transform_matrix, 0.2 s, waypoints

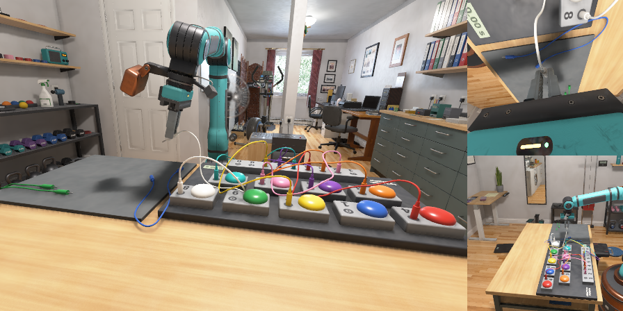R 627 134 166, 8 -22 -97, 95 31 1, 11. Base. Camera 1115 511 289, -89 -35 -29, -38 92 3
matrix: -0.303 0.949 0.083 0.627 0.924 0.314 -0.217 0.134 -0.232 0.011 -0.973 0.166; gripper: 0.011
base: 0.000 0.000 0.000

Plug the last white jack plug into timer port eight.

matrix: -0.060 0.998 -0.006 0.567 0.990 0.061 0.125 0.176 0.125 0.001 -0.992 0.173; gripper: 0.000
